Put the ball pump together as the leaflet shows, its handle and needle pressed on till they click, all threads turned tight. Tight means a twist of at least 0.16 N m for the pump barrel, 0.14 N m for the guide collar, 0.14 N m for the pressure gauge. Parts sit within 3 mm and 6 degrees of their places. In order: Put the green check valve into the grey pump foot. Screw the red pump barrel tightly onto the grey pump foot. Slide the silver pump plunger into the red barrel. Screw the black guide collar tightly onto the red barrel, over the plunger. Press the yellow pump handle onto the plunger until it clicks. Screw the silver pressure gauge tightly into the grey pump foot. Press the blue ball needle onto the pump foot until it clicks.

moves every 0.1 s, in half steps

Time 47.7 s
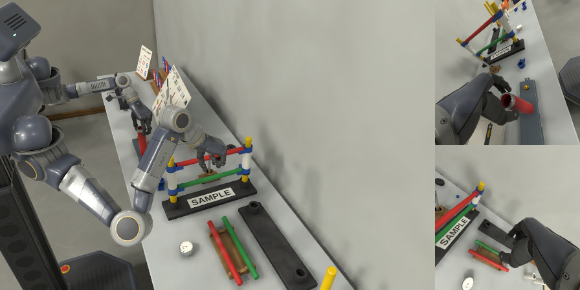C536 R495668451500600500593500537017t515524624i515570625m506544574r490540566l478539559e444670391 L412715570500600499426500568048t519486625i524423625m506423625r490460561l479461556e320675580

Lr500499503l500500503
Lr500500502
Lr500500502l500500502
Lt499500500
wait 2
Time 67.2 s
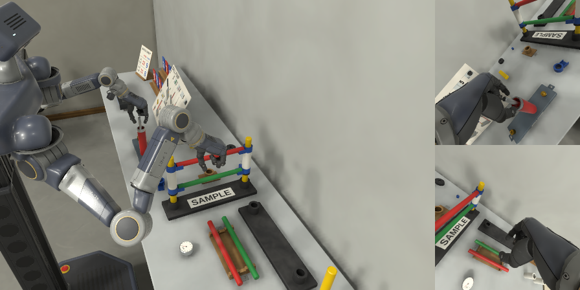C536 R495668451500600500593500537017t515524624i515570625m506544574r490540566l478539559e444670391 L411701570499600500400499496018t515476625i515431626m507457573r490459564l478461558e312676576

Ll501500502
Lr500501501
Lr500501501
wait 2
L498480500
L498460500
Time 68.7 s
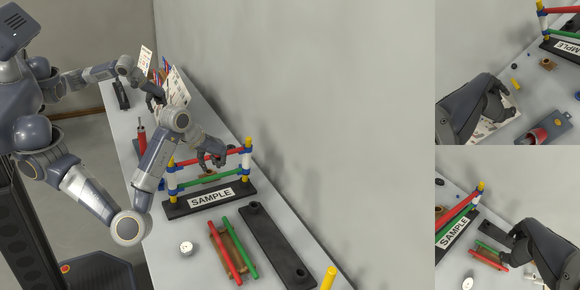C536 R495668452500600500593500537017t515524624i515570625m506544574r490540566l478539559e444670391 L436686569499600499404499473018t515476625i515431626m507456574r490460566l479461560e342662590

L595534492502474498500
L585542494502476500500
L562538496502482500500
L538530499502488498500
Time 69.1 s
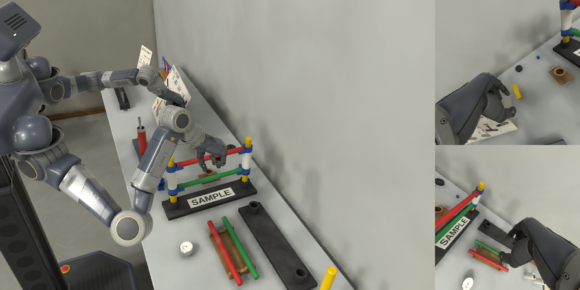C536 R495668451500600500593500537017t515524624i515570625m506544574r490540566l478539559e444670391 L455694568499600500410499457018t515476625i515431626m507456574r490460566l479461560e361662587

L514518499500494498500
hold
hold
L498498500
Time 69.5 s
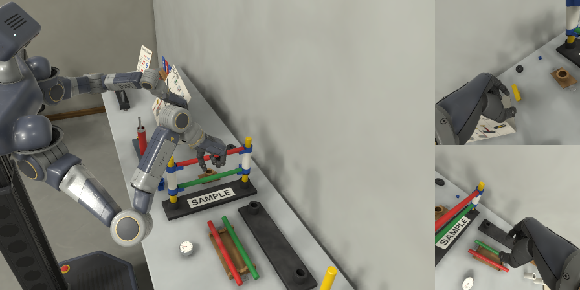C536 R494668451500600500593500537017t515524624i515570625m506544574r490540566l478539559e444670391 L457696568499600500411499454018t515476625i515431626m507456574r490460566l479461560e362664587

hold
Lt500503501i501495501m499500505
Lt500514502i502483502m499497521
Lt500526500i504473500m498475542
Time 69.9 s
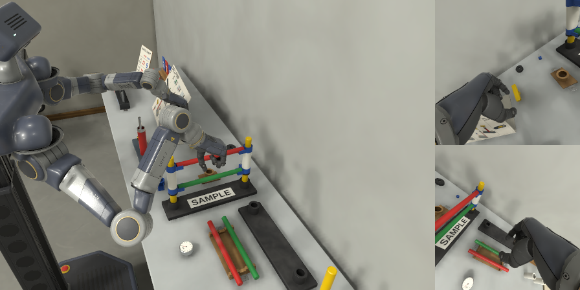C536 R495668451500600500593500537017t515524624i515570625m506544574r490540566l478539559e444670391 L457696568499600500411499454026t515481626i516423627m506457582r490460566l479461560e362664587

Lt500530497i507472497m499451544
Lt500522497i507481497m500450528
Lm502464507
Li502497499m502480499
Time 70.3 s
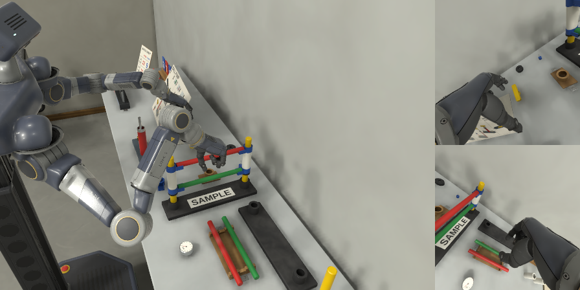C536 R495668451500600500593500537017t515524624i515570625m506544574r490540566l478539559e444670391 L457696568500600500411499454096t515511623i523395625m505403626r490460566l479461560e362664587

Lm501490499
hold
hold
hold
B501500500
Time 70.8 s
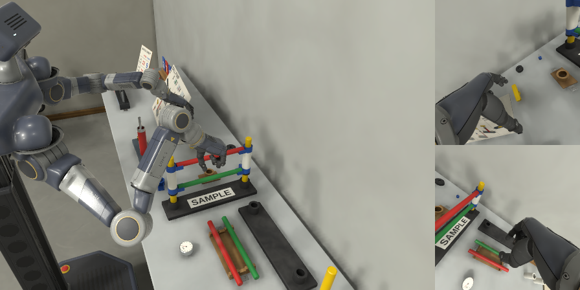C536 R495668451500600500593500537017t515524624i515570625m506544574r490540566l478539559e444670391 L457696568499600500411499454096t515512623i524394624m506393625r490460566l479461560e362664587

B507499500
B519497500
B531495500
B540494499
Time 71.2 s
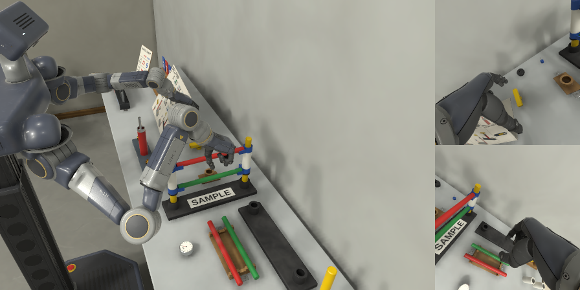C536 R503667453500600500593500537017t515524624i515570625m506544574r490540566l478539559e451670393 L465696570500600500411500454096t515512623i524394624m506393625r490460566l479461560e370664588

B544494499
B545493500
B541494500
B533495499
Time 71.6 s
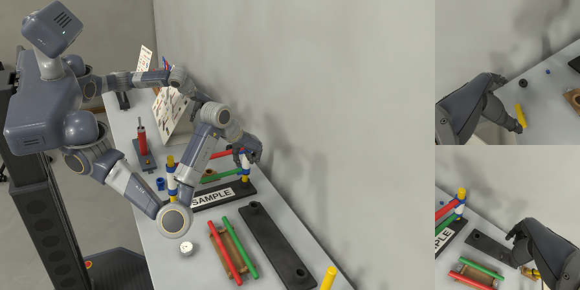C536 R523668458499600500593501537017t515524624i515570625m506544574r490540566l478539559e470670398 L486697575499600500411499455096t515512623i524394624m506393625r490460566l479461560e389664593

B522497499
B510498500
hold
hold
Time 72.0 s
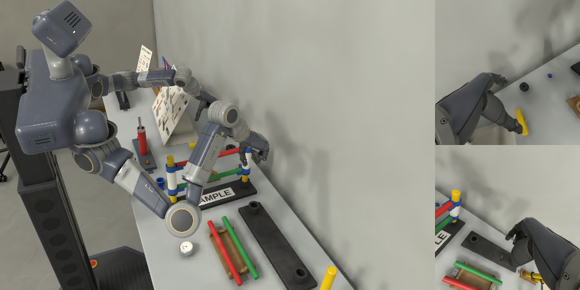C536 R526667459500600500593500537017t515524624i515570625m506544574r490540566l478539559e476670399 L489696575500600500411499455096t515512623i524394624m506393625r490460566l479461560e395664594

hold
hold
hold
hold
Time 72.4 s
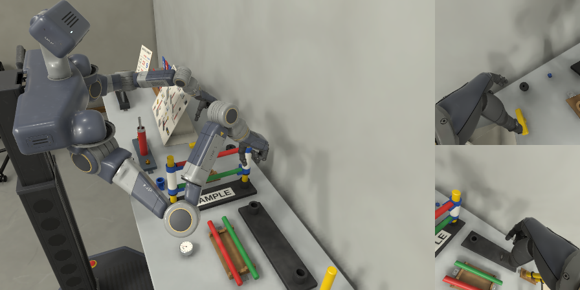C536 R527668459499600500593501537017t515524624i515570625m506544574r490540566l478539559e475670399 L489697576499600500411499455096t515512623i524394624m506393625r490460566l479461560e395664594

hold
hold
hold
hold
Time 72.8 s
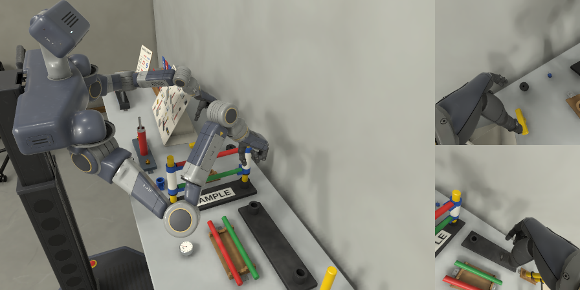C536 R526667459500600500593500537017t515524624i515570625m506544574r490540566l478539559e476670399 L489696575500600500411499455096t515512623i524394624m506393625r490460566l479461560e395664594

hold
hold
hold
hold
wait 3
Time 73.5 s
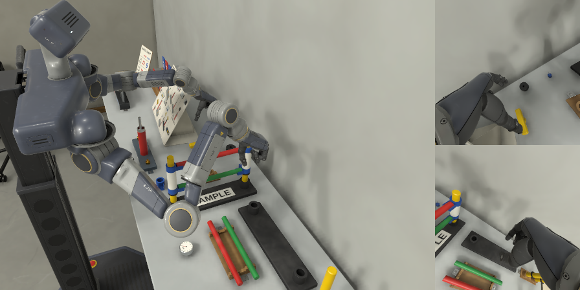C536 R527668459500600500593500537017t515524624i515570625m506544574r490540566l478539559e476670399 L489696576499600500411499455096t515512623i524394624m506393625r490460566l479461560e395664594

L508512503500496500500t500490501i500510501m500506500
L520528507500492500500t500484501i500516501m500512500
L535544514500486500500t500486501i500514501m500512500
L547558519500480500500t500495500i500505500m500512500
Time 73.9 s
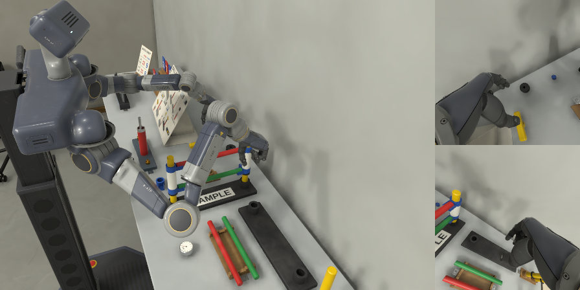C536 R527668459500600500593500537017t515524624i515570625m506544574r490540566l478539559e476670399 L495704578499600499415499447074t515497624i524410625m506406625r490460566l479461560e398666592

L555566522500478500500t500496500i500504500m500505500
L559570522502476498500m500505500e554512469
L559570522502476498500t500495500i500501500m500501500e556508466
L557570524500476498500t501490500i500504500m500504500r500500498l500500498e559510458
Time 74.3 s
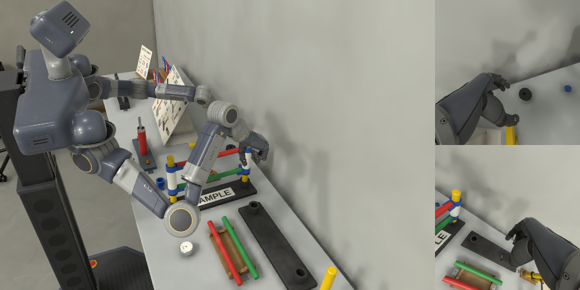C536 R527668459500600500593500537017t515524624i515570625m506544574r490540566l478539559e476670399 L508719583499600499425499433066t515493624i524413625m506411625r490460566l479461560e410669586

L553574521500476498500t500501500i500501500m500501500r501500500l501500500e561510452
L547576519502478498500t500503500i500499500m500501500r500500501
L531568514502482498500i500498500l500500501
L516558507500486498500
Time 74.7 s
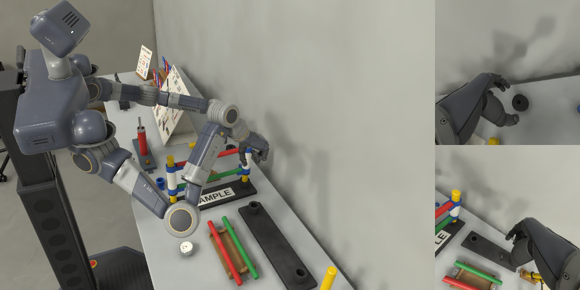C536 R527668459500600500593500537017t515524624i515570625m506544574r490540566l478539559e475670399 L517735587499600500436499423066t515493624i524413625m506413625r490460566l479461560e421671575

L504546502500492498500
L500534500
L498518500
L498504500500500500500
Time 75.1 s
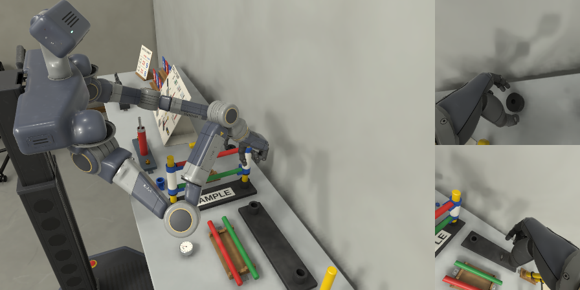C536 R527668459500600500593500537017t515524624i515570625m506544574r490540566l478539559e475670399 L518742587500600500438500421066t515493624i524413625m506413625r490460566l478461560e423674571

hold
hold
L498512502
L500526506
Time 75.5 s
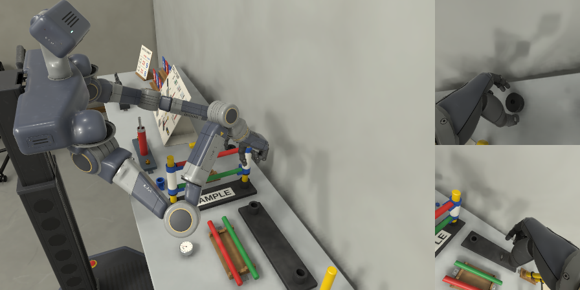C536 R527668459500600500593500537017t515524624i515570625m506544574r490540566l478539559e475670399 L518744587499600500438499421066t515494624i524413625m506413625r490460566l478461560e424674571

L500532504
L500528500
L498516500
L496504500
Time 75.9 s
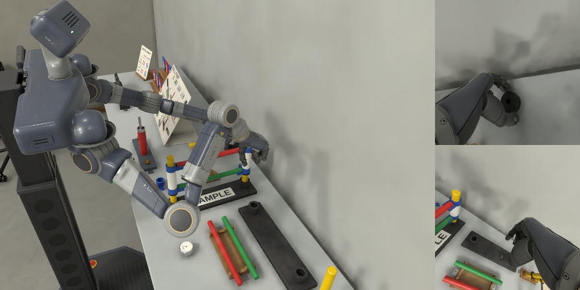C536 R527668459500600500593500537017t515524624i515570625m506544574r490540566l478539559e475670399 L518749588499600500438499422066t515494624i524413625m506413625r490460566l478461560e425675568

hold
hold
hold
Lt500495500i500505500m500505500
hold
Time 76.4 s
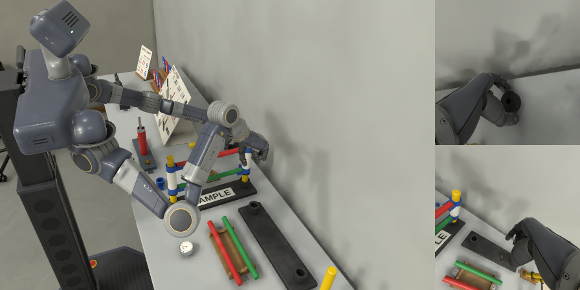C536 R527668459500600500593500537017t515524624i515570625m506544574r490540566l478539559e475670399 L518749588499600500438499421064t515493624i524414625m506414625r490460566l478461560e425675568

Lt500495500i500505500m500505500
Lt500496500i500505500m500505500
Lt500496500i500505500m500505500
Lt500496500i500505500m500505500
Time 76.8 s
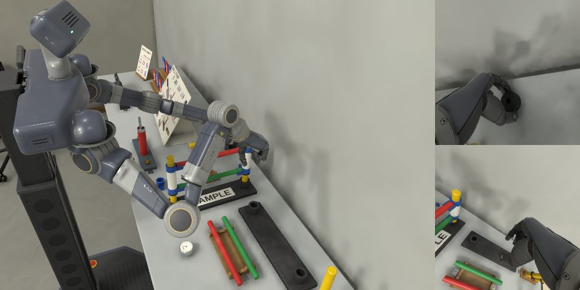C536 R527668459500600500593500537017t515524624i515570625m506544574r490540566l478539559e475670399 L518749588499600500438499421050t515486624i524422625m506421625r490460566l478461560e425675568

Lt500496500i500505500m500505500
Lt500496500i500505500m500505500
Lt500501500i500505500m500501500
Lt500494499i500502499m500502499r500500499
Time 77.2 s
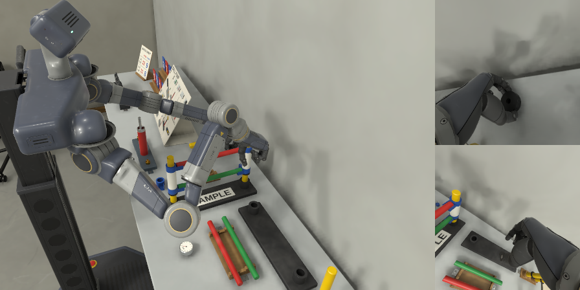C536 R527668459500600500593500537017t515524624i515570625m506544574r490540566l478539559e475670399 L518749588499600500438499421046t515486625i524426626m506425626r490460566l478461560e425675568

Lt501485498i499504499m500505498r500500497l501500497
Lt502479496i499507498m500508497
Li499508499r500500497
Li499510499m500510498r500500497l501500497
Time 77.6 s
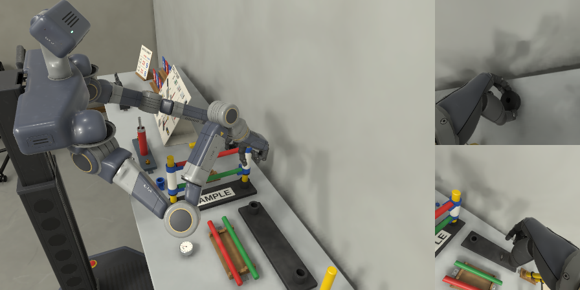C536 R527668459500600500593500537017t515524624i515570625m506544574r490540566l478539559e475670399 L518749588499600500438499421042t516482624i524425625m506425625r490460563l479461557e425675568

Lt501482497
Lr500500497
Lr500499497l500500498
L498488500
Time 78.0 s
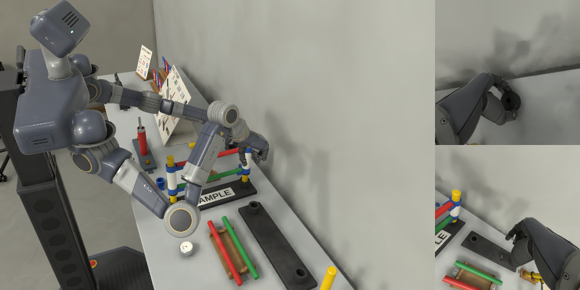C536 R527668459500600500593500537017t515524624i515570625m506544574r490540566l478539559e475670399 L518749588499600500438499421042t516483624i524426626m506425625r490460559l479461554e425675568

L498470500500502500500r500499497l500499498
L494444498500508500500e486482531
L488418497500518500500e473476546
L478404495500526500500r500499499l500499499e460478554
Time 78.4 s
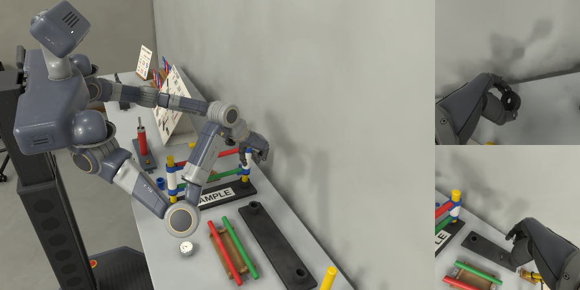C536 R527668459500600500593500537017t515524624i515570625m506544574r490540566l478539559e475670399 L517735587500600500431500428042t516483624i524426626m506425625r490459557l479460552e421672575

L467402488500528500500e452480553
L453408481500530500500e447482551
L441414476498530500500r499499499l500499499e443484546
L432422472498530502500
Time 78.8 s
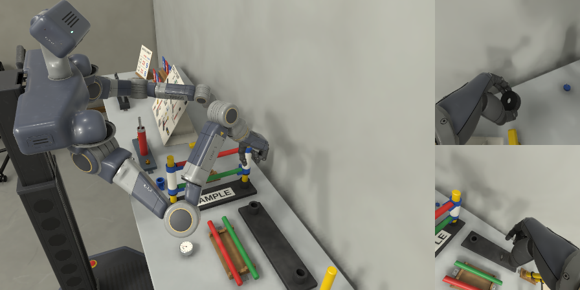C536 R527668459500600500593500537017t515524624i515570625m506544574r490540566l478539559e475670399 L508717584500600500418500442042t516483624i524426626m506425625r490458556l478459551e409669586

L424432469498530502500
L420440467500528500500
L416446465500528500500e432490528
L412450462498530502500e432488524
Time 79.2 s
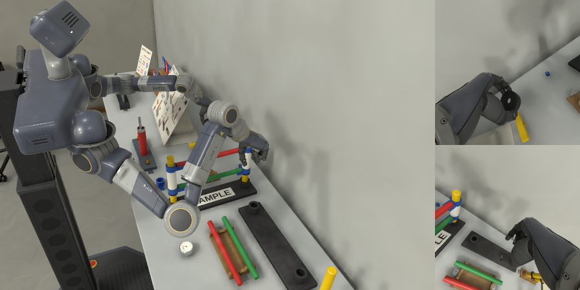C536 R527668459500600500593500537017t515524624i515570625m506544574r490540566l478539559e475670399 L491704576500600501408501461042t516483624i524426626m506425625r490458556l478458551e393667593

L410454462498530502500e431492518
L410456462498530502500e431494514
L408458462498530502500e431494510
L408458462498530500500e429492505
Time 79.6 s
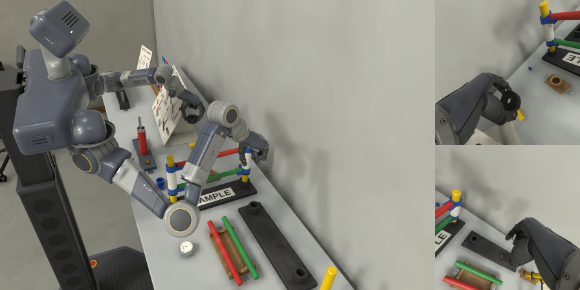C536 R527668459500600500593500537017t515524624i515570625m506544574r490540566l478539559e475670399 L469693567500600500401500486042t516483624i524426626m506425625r490458556l478458551e377666596

L408458462500528500500
L410458462500530502500
L412456462498530502500
L414452462498528502500
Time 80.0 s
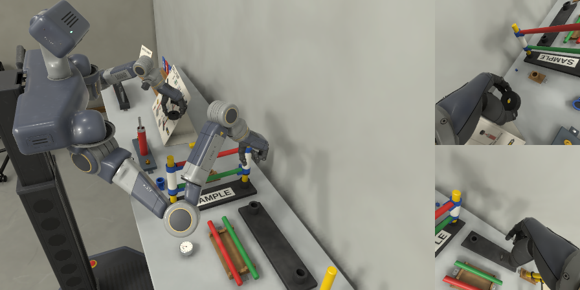C536 R527668459500600500593500537017t515524624i515570625m506544574r490540566l478539559e476670399 L450684559500600500400500508042t516483624i524426626m506425625r490458556l478458551e362665596

L418450465498528502500e450484495
L432456472498524502500e460482495
L453466479498518500500
L475476488498510500500
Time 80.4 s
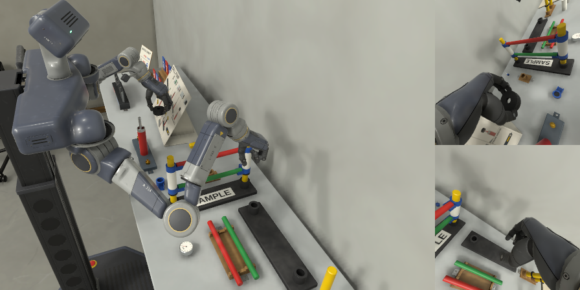C536 R526668459500600500593500537017t515524624i515570625m506544574r490540566l478539559e475670399 L437675554500600500403500524042t516483624i524426626m506425625r490458556l478458551e353662594

L490488495
hold
hold
hold
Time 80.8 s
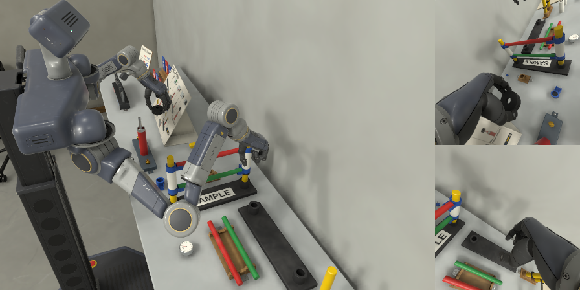C536 R527668459500600500593500537017t515524624i515570625m506544574r490540566l478539559e476670399 L436675553500600500403500524042t516483624i524426626m506425625r490458556l478458551e353662594

B498504500
B492514500
L494500502 B483527499
L488500507 B477538499
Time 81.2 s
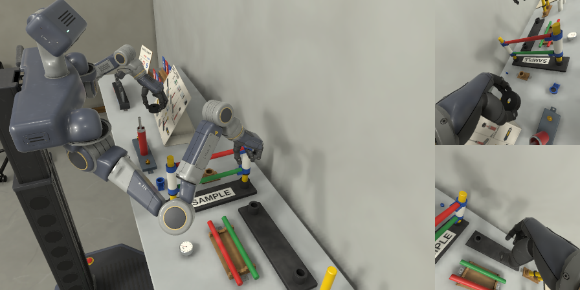C536 R520669463499600500593501537017t515524624i515570625m506544574r490540566l478539559e470670403 L430675558499600500403499524042t516483624i524426626m506425625r490458556l478458551e347662598

B474543499
B475542500
B480533500
Lt500481497r500499500 B488520500
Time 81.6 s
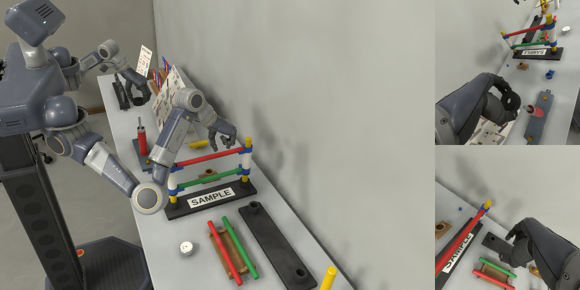C536 R503667476500600499593500537017t515524624i515570625m506544574r490540566l478539559e453670415 L413675571500600499403501524042t516483624i524426626m506425625r490458556l478458551e331662611

hold
hold
hold
hold
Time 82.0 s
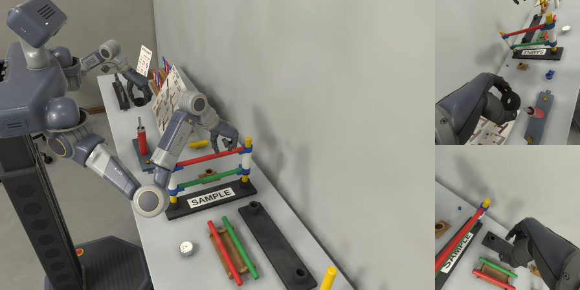C536 R505668475499600500593501537017t515524624i515570625m506544574r490540566l478539559e452670416 L414675570499600500403499525042t515483625i524426626m506425625r490457556l478458551e330661612

L490498505500500500500
hold
hold
hold
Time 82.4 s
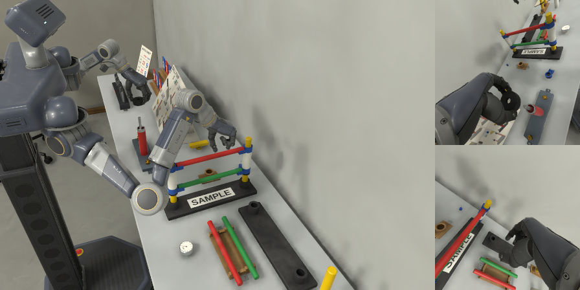C536 R503667476500600500593500537017t515524624i515570625m506544574r490540566l478539559e452670416 L413675571499600500403499524042t515483625i524426626m506425625r490457556l478458551e330661612

hold
hold
L494510498
L490522497
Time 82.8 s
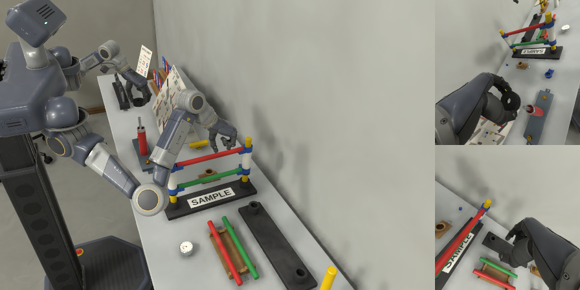C536 R503668476500600500593500537017t515524624i515570625m506544574r490540566l478539559e452670416 L413676571499600500403499524042t515483625i524426626m506425625r490457556l478458551e329662612

L492532498
L494538498
L496536498
L498526498
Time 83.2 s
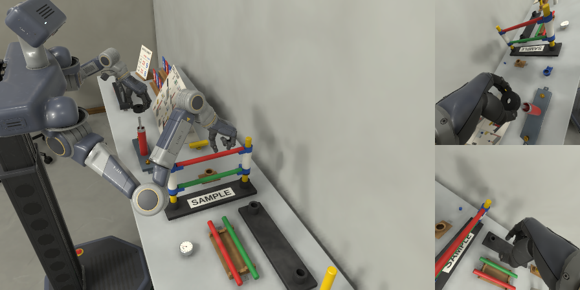C536 R503668476500600500593500537017t515524624i515570625m506544574r490540566l478539559e452670416 L412684570499600500403499525042t515483625i524426626m506425625r490457556l478458551e326669608

L498514498t502481496i498510498
hold
hold
L498498500
hold
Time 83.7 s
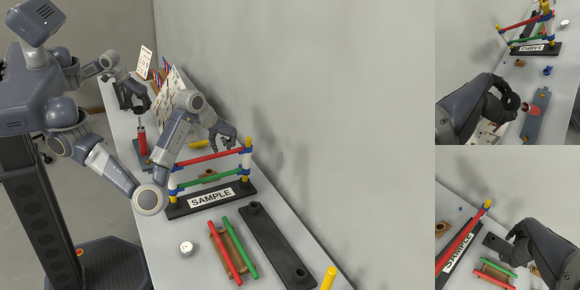C536 R503668476500600500593500537017t515524624i515570625m506544574r490540566l478539559e452670416 L412685570499600500403499525042t515483624i524426626m506425625r490457556l478458551e325670607

hold
L498516500
L496532500
L496536500e481520481
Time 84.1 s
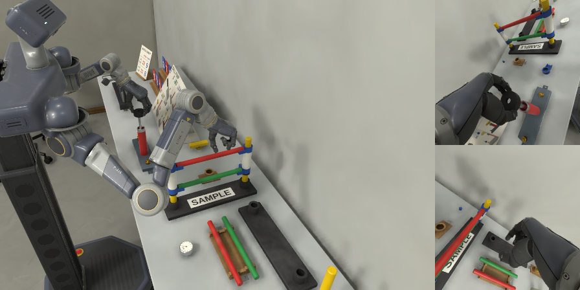C536 R503668476500600500593500537017t515524624i515570625m506544574r490540566l478539559e452670416 L412690570499600500403499525042t515483624i524426626m506425625r490457556l478458551e324673604

L496534500
L496526500
L498516500
L498512500
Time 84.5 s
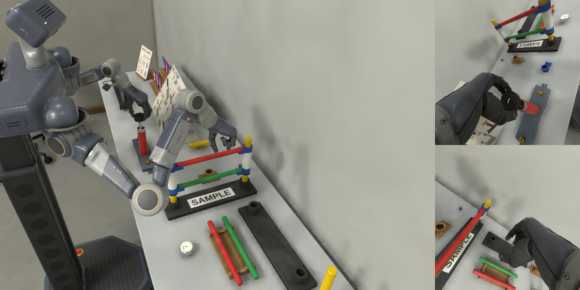C536 R503668476500600500593500537017t515524624i515570625m506544574r490540566l478539559e452670416 L412695571499600500403499525042t515483624i524426626m506425625r490457556l478458551e320676601

L498512500
L498508498
hold
hold
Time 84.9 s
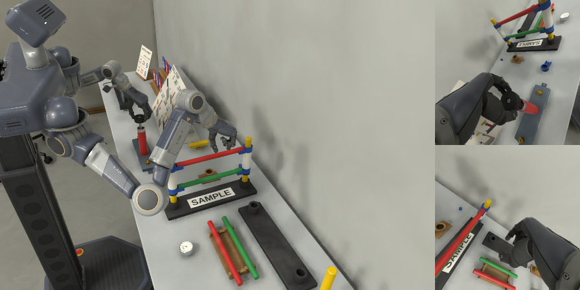C536 R503668476500600500593500537017t515524624i515570625m506544574r490540566l478539559e452670416 L412697571499600500403499525042t515483624i524426626m506425625r490457556l478458551e320677600

L498514500
L498530500
L498536500
L498536498
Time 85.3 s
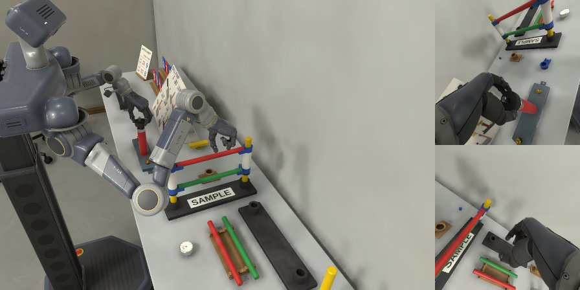C536 R503668476500600500593500537017t515524624i515570625m506544574r490540566l478539559e452670416 L412703571499600500403499524042t515483624i524426626m506425625r490457556l478458551e318680596

L498530498
L498520500
L498516500
L498514500500508500500
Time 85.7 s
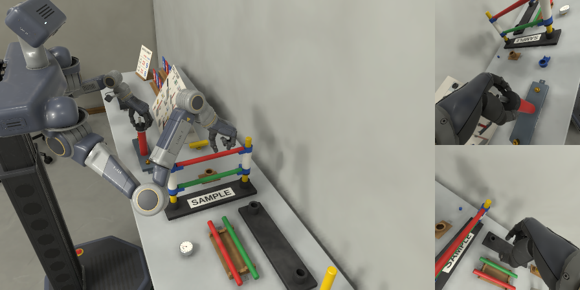C536 R503668476500600500593500537017t515524624i515570625m506544574r490540566l478539559e452670416 L412708571499600500403499525042t515483624i524426626m506426625r490457556l478458551e316682593

L496508500500546500500
L496504498500588500500
L498504500500606500500
L498502500498604500500t501486498i499507499m501507499
